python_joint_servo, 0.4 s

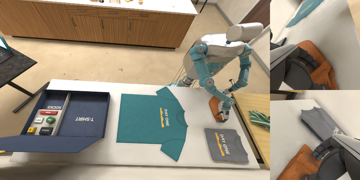R joints 65 -9 -84 45 24 -62 75, 581 53 20, 0 0 -100, 100 -8 0, 49, tips 15 15 124, 21 79 125, 4 79 125. L joints 3 54 -28 121 60 -53 -28, 329 211 20, 0 0 -100, -46 89 0, 48, tips 15 -15 125, 21 -79 125, 4 -78 125. Torso joints 343. Base. Camera 755 -926 1049, -48 11 -87, 11 99 6
right.servo_j([1.130, -0.165, -1.472, 0.789, 0.416, -1.085, 1.311])
right.gripper.move(0.049)
right.move_thumb(0.015, 0.015, 0.124)
right.move_index(0.021, 0.079, 0.125)
right.move_middle(0.004, 0.079, 0.125)
left.servo_j([0.047, 0.937, -0.485, 2.106, 1.053, -0.920, -0.492])
left.gripper.move(0.048)
left.move_thumb(0.015, -0.015, 0.125)
left.move_index(0.021, -0.079, 0.125)
left.move_middle(0.004, -0.078, 0.125)
torso.move(0.343)
base.move(0.000, 0.000, 0.000)

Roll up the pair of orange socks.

right.servo_j([1.134, -0.177, -1.467, 0.755, 0.421, -1.067, 1.297])
right.gripper.move(0.048)
right.move_middle(0.004, 0.079, 0.126)
left.servo_j([0.034, 0.951, -0.478, 2.110, 1.062, -0.909, -0.498])
left.move_thumb(0.015, -0.015, 0.124)
left.move_middle(0.004, -0.079, 0.125)
